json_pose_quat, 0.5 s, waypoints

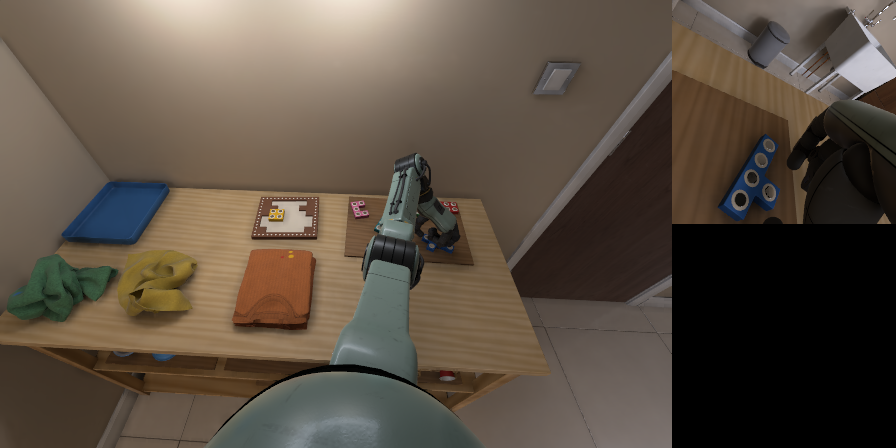R 697 -256 48, -11 5 -99, -45 -89 0, 35, tips 21 19 135, 21 93 137, 8 52 89, -13 48 79. Base. Camera 109 5 766, 66 5 -75, 8 -100 0
{"arm": {"position": [0.697, -0.256, 0.048], "rotation": [0.013, -0.971, 0.231, 0.060], "gripper": 0.035, "thumb": [0.021, 0.019, 0.135], "index": [0.021, 0.093, 0.137], "middle": [0.008, 0.052, 0.089], "ring": [-0.013, 0.048, 0.079]}, "base": [0.000, 0.000, 0.000]}

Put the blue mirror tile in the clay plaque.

{"arm": {"position": [0.695, -0.258, 0.046], "rotation": [0.017, -0.970, 0.234, 0.069], "gripper": 0.034, "thumb": [0.020, 0.020, 0.135], "index": [0.021, 0.094, 0.137], "ring": [-0.013, 0.049, 0.079]}, "base": [0.000, 0.000, 0.001]}
